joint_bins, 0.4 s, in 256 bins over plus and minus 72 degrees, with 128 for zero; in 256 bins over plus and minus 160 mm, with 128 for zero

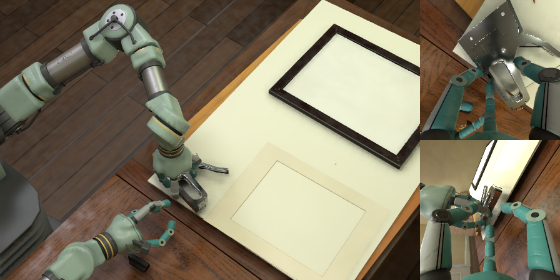R joints 89 4 -97 92 -149 12 53, 493 292 82, 18 96 -23, -4 -22 -97, 46, tips 0 -31 146, 27 15 147, -27 15 147. L joints -39 124 38 104 -94 93 79, 449 381 57, 0 -1 -100, 29 96 -1, 49, tips 0 53 147, 13 -13 151, -23 -13 151. Torso joints 118. Camera 1055 -199 1394, -38 45 -81, 78 63 -1

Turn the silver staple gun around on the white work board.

128 128 128 128 128 128 128 83 128 128 128 128 128 128 128 128 128 126 128 128 129 127 126 130 61 128 128 128 128 128 128 128 128 128 128
